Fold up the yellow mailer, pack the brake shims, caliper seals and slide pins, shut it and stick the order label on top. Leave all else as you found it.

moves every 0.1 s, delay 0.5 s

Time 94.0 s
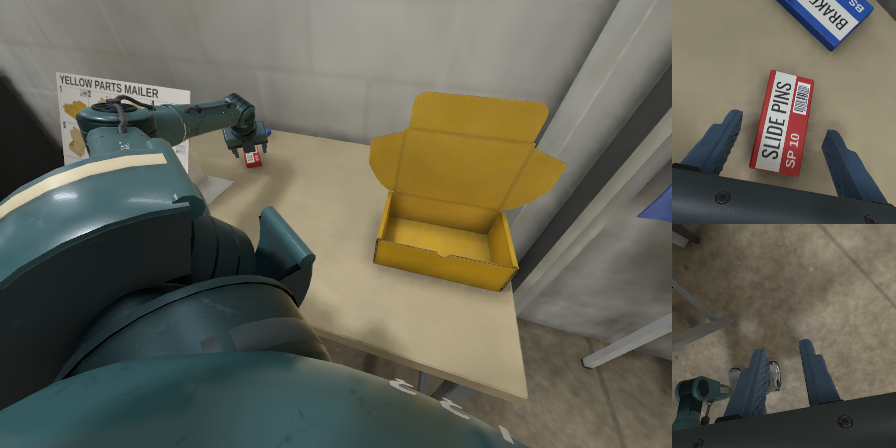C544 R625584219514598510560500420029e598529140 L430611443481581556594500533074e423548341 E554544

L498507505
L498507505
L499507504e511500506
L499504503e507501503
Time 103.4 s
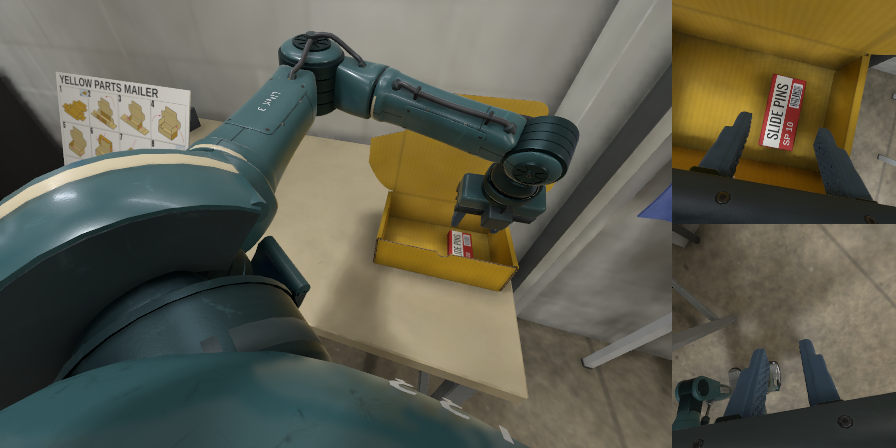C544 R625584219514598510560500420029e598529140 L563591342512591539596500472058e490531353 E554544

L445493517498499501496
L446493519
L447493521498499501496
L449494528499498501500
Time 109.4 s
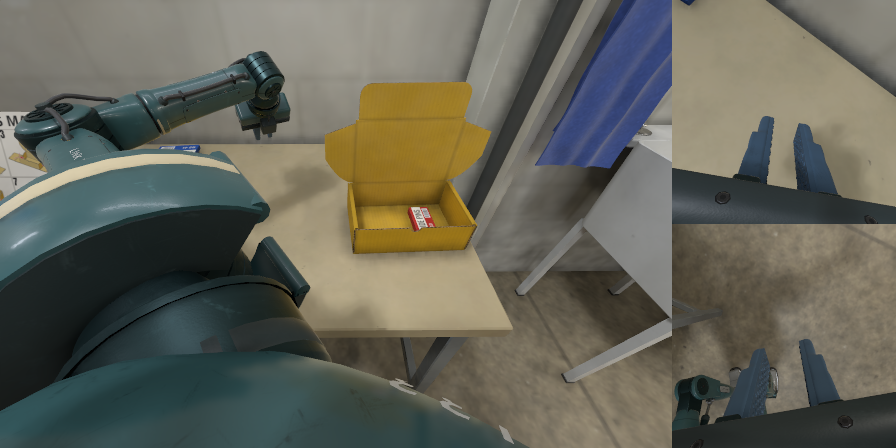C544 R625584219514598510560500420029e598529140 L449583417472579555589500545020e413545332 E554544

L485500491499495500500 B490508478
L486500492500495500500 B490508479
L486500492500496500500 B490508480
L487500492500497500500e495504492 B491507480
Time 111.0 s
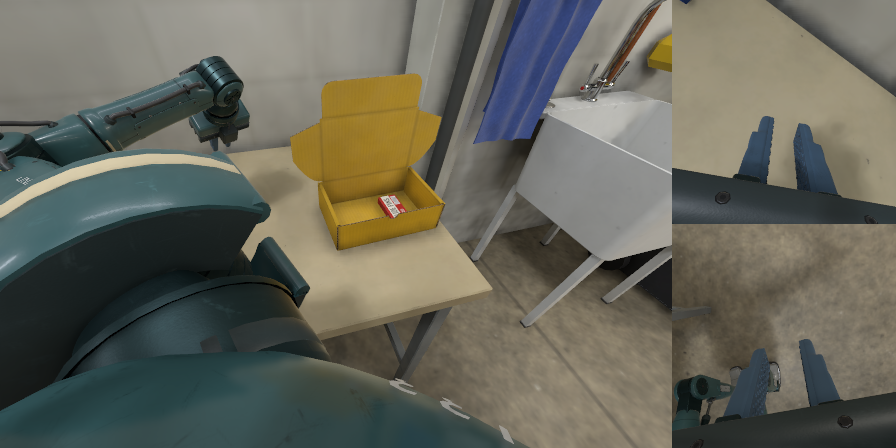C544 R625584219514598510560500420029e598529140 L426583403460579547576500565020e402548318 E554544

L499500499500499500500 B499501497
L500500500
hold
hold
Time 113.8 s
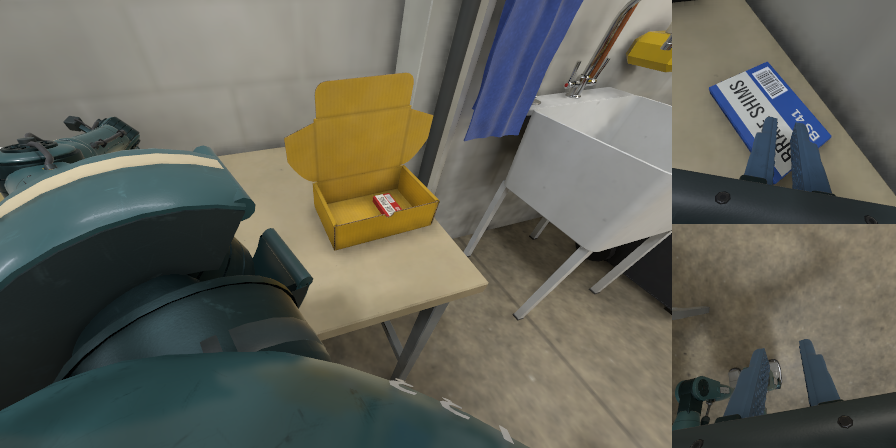C544 R625584219514598511560500420029e598529140 L339604408428562532541500591014e406553323 E554544

L501511501
L500507501
hold
L499505499
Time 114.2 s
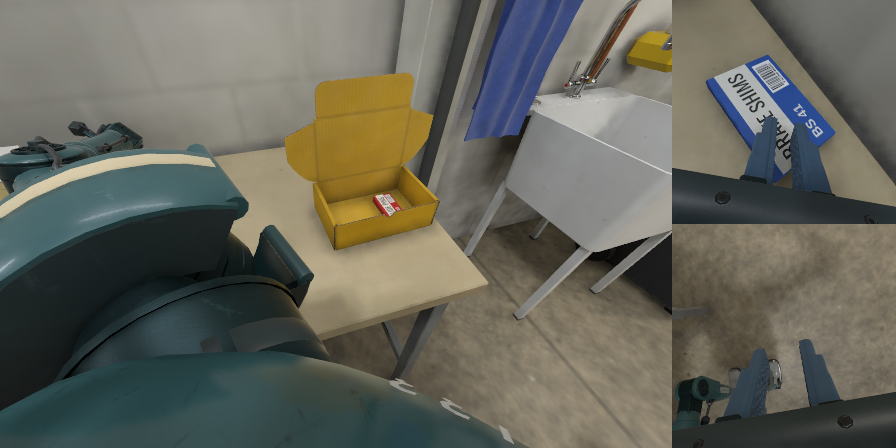C544 R625584219514598510560500420029e598529140 L340608408428562532541500591014e407554324 E554544

hold
L501505498
L513505497500501499500
L525505496500502499500
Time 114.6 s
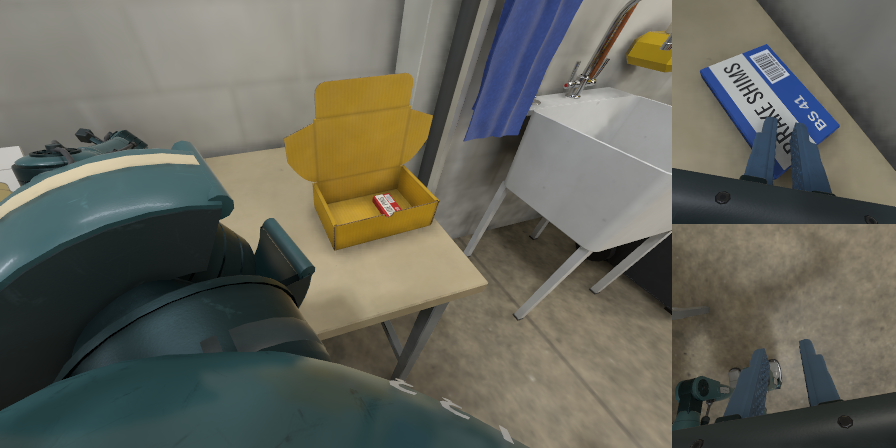C544 R625584219514598511560500420029e598529141 L340611409428561533542500591014e408556326 E554544

L531505495500503499500e487499480
L532505495499503499500
L533505495499503498500
L533500495500504499500
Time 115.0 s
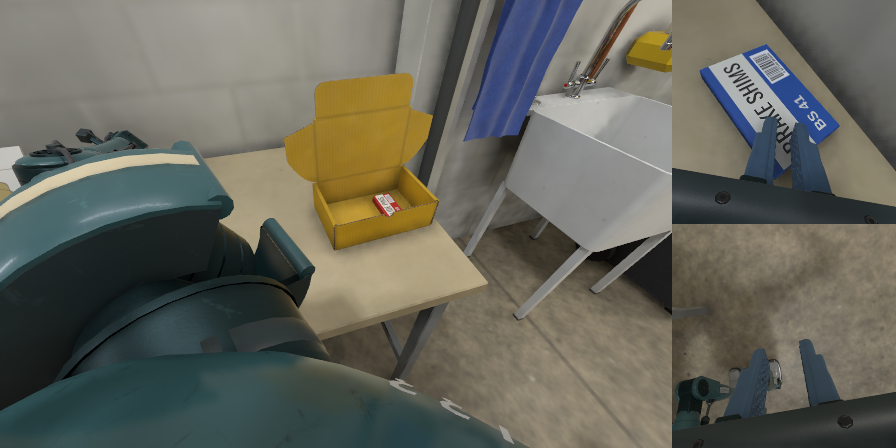C544 R625584219514598511560500420029e598529141 L340611409428561533542500591014e408556325 E554544

L533499493500505500500
L532500492500507500500
L532501492500509500500
L532500491500511500500
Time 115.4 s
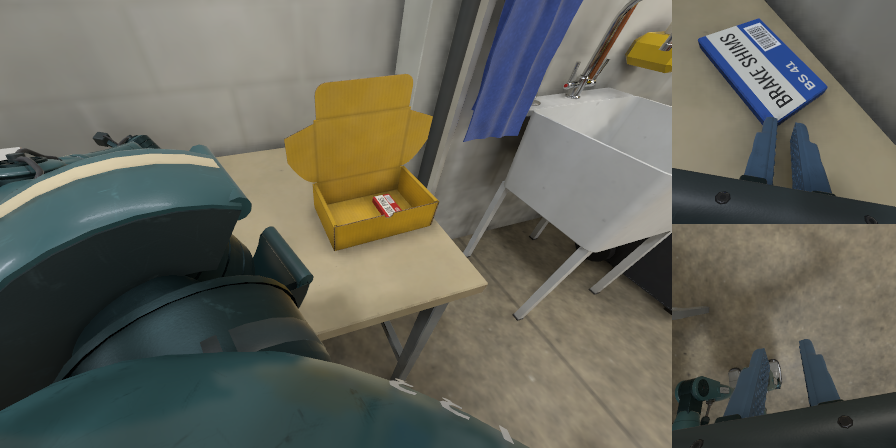C544 R625584219514598510560500420029e598530140 L353613407429561536545500589014e403556317 E554544

L532500490500512500500
L532501489500512500500
L531501489500511499500
L529501489500511500500
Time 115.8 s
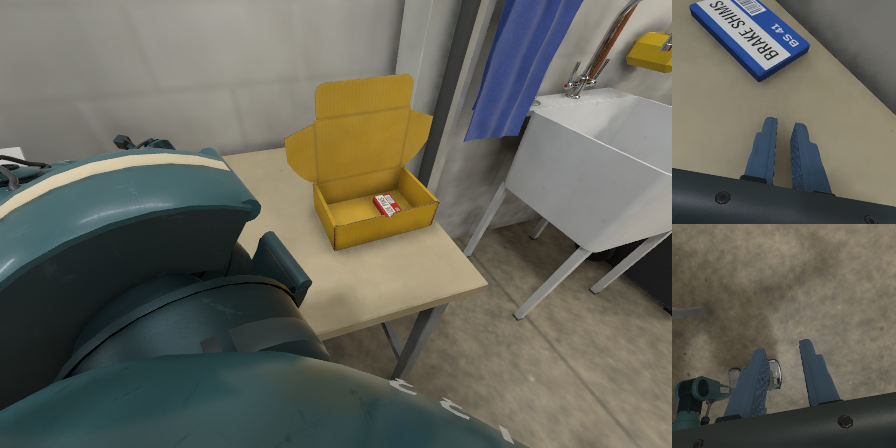C544 R625584219514598510560500420029e598530140 L367613405433561541552500585014e400554311 E554544

L518500493500507500500
hold
hold
hold
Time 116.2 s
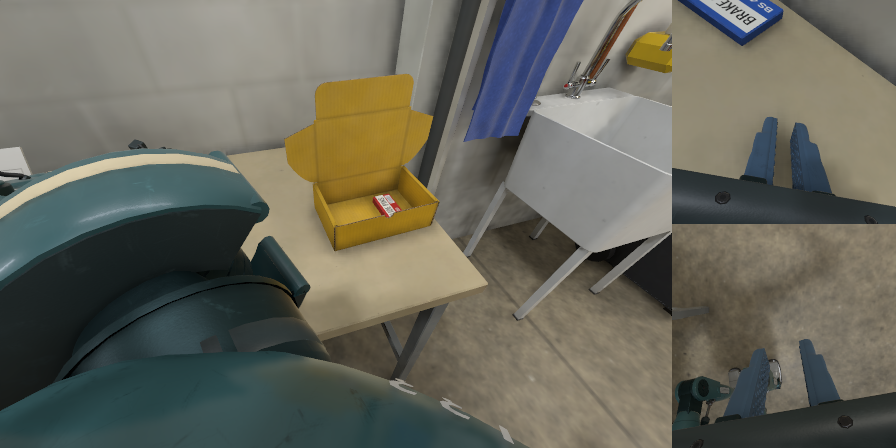C544 R625584219514598510560500420029e598530140 L381614400441561552566500575014e397553304 E554544

L500500500
hold
hold
L499501500
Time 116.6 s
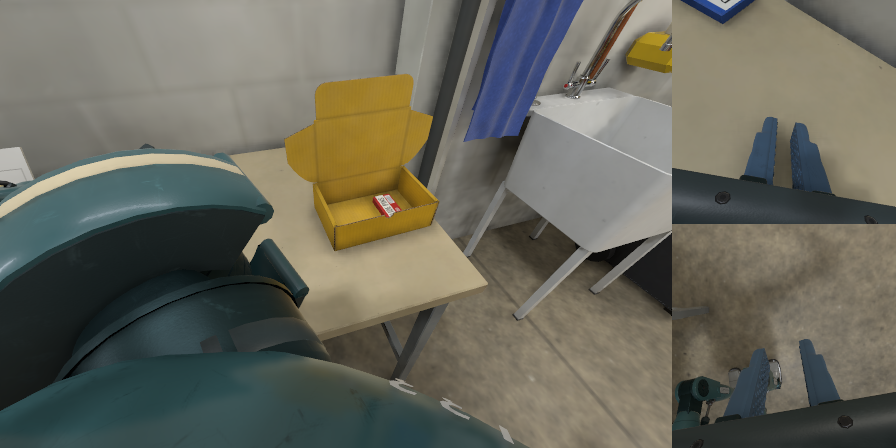C544 R625584219514598510560500420029e598530140 L389614397447562558574500568014e395552300 E554544

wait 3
L496488503489511511497e500484507
L493477506478522523496e500466511
L492473508474527527500
L491474508475527527500
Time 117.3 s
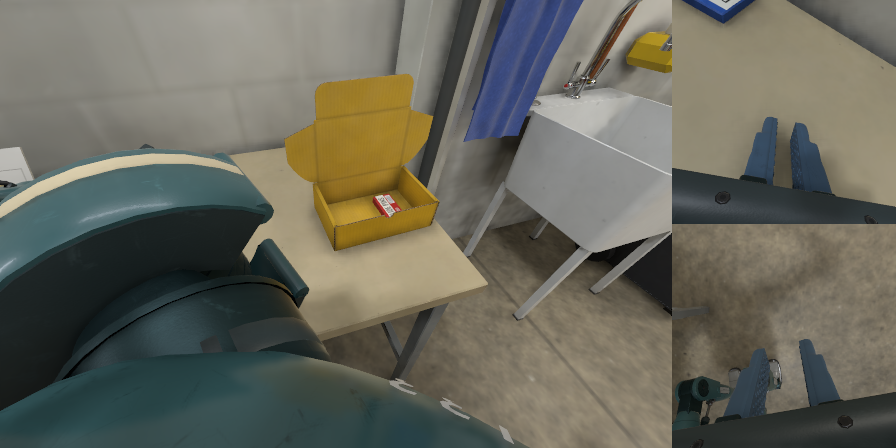C544 R625584219514598510560500420029e598530140 L389614397447562558573500568014e395552300 E554544

L489475508474527527500
L487476509474527527500
L484477511475526528500
L481477512475525529503e510477512
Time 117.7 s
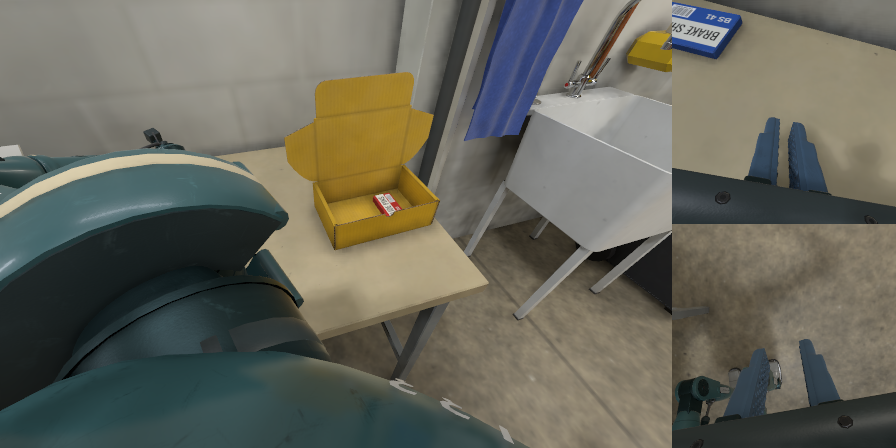C544 R625584219514598510560500420029e598529140 L387607399445562556583529548010e395544302 E554544

L479479513475525529500
L478481514475526529494
L476482515475526529500
L475482516476525529500
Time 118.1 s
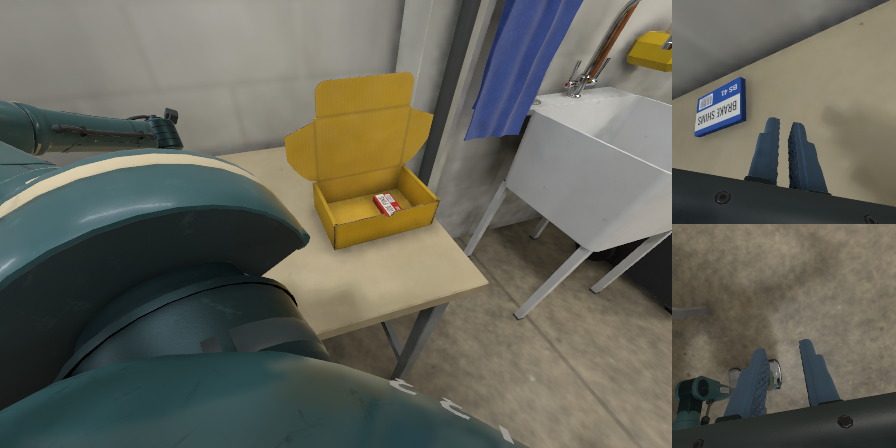C544 R625584219514598510560500420029e598529140 L382596403442561554571570496010e399528308 E554544

L472484517475525529500
L470485518474524530495
L468485518475523530500
L467486519475524530500
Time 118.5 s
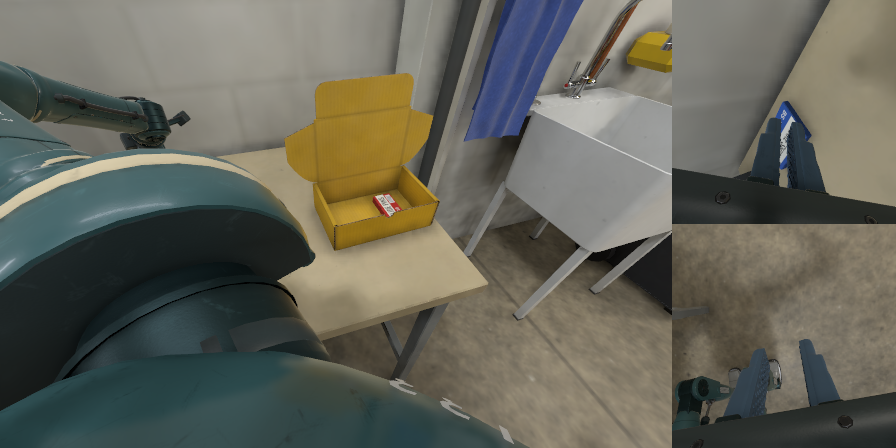C544 R625584219514598510560500420029e598529140 L373588409437556554525581446005e404519313 E554544

L467487519474524529500e515509522
L470488518476522528500e515513523
L482492511485513518500e510510515
L493496504e504504505
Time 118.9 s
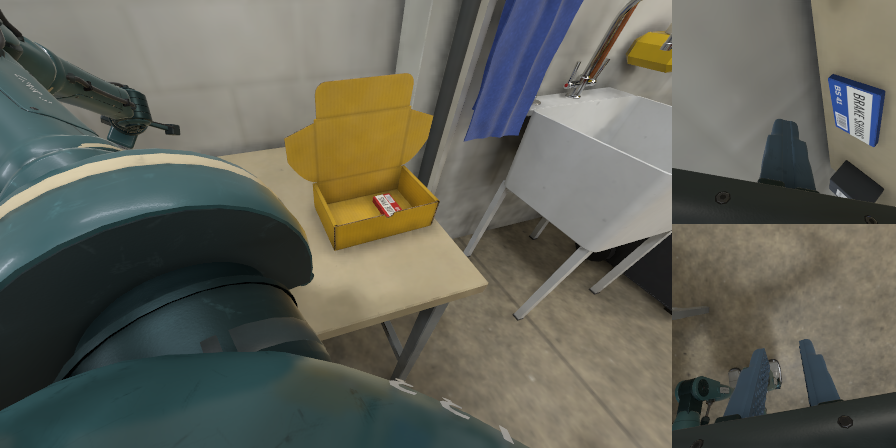C544 R625584219514598510560500420029e598529140 L360581416434549557470552420000e410514321 E554544

Le500502501
L500500500
hold
R500504500e500503500 L500504500e500503500
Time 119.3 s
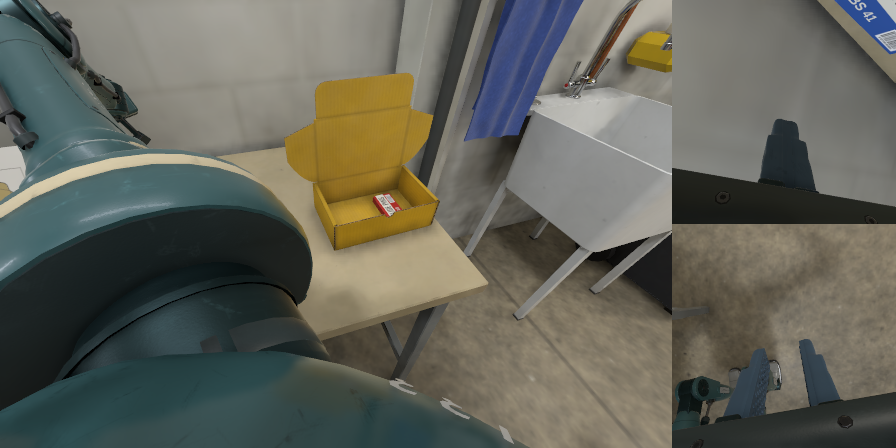C544 R625584219514598510560500420029e598530140 L347575424435544562432503426000e418517331 E554544

R500511500e500510500 L500510500e500510500
R500518500e500518500 L500518500500501500500e500517500
R500523500e500521500 L500524500e500522500
R500526500e500523500 L500526499e499524500
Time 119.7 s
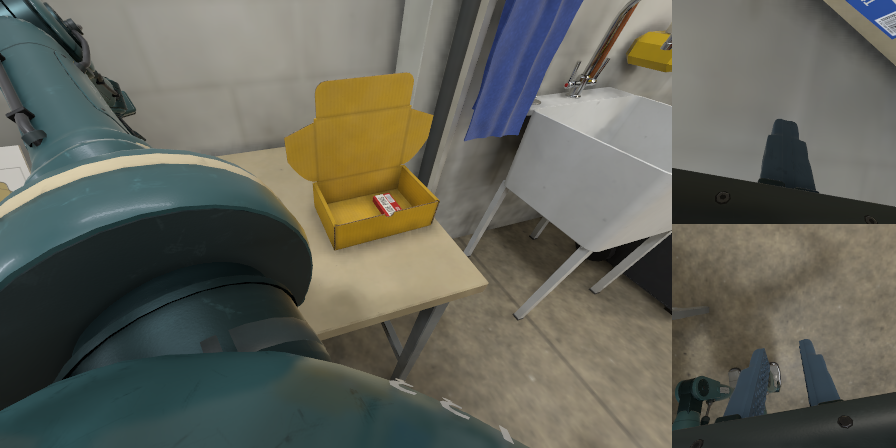C544 R625584219514598510560500420029e598529140 L347574425434544561432500427000e418518333 E554544

R500525500e500523500 L500525500e499524500
R500521500e500521500 L500522500e500522500
R500521500e500522500 L500522500e500522500
R500520500e500522500 L500520500e500521500
